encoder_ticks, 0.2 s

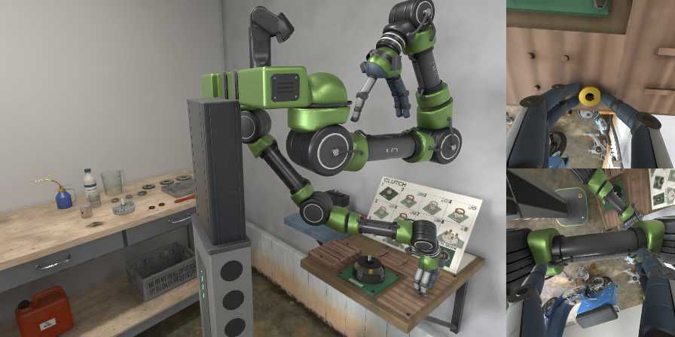R joints -1 79 129 0 112 0, 261 -220 1487, 0 0 -100, 100 0 0, 126, tips 0 -75 146, 12 74 147, -12 74 147. L joints -45 34 55 -35 -70 -115, 561 -175 863, -2 0 -100, 97 23 -2, 32, tips 0 24 145, 12 -24 146, -12 -24 147. Torso joints 681. Base. Camera -311 -839 1576, 34 90 -27, 93 -36 -4
2042,2952,3513,2044,3321,2052,126,0,-75,146,12,74,147,-12,74,147,1539,2436,2672,1653,1256,734,32,0,24,145,12,-24,146,-12,-24,147,681,0,0,2048

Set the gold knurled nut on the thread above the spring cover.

2043,2952,3512,2045,3321,2051,126,0,-75,146,12,74,147,-12,74,147,1540,2432,2675,1658,1259,734,23,0,19,145,12,-20,146,-12,-19,147,681,0,0,2048
